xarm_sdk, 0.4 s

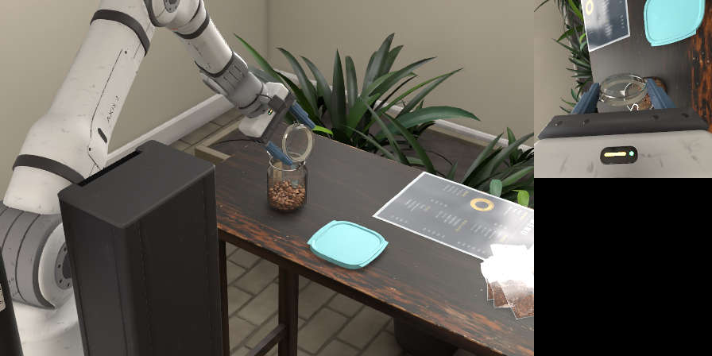R 153 -704 160, -37 -52 -77, 3 82 -57, 77. Camera -661 478 965, 51 -68 -53, -80 -60 0
arm.set_servo_cartesian([153.3, -704.0, 160.1, -143.3, -16.7, 165.6])
arm.set_gripper_position(595)

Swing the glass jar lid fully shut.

arm.set_servo_cartesian([169.9, -709.2, 145.0, -153.3, -28.6, 179.7])
arm.set_gripper_position(590)
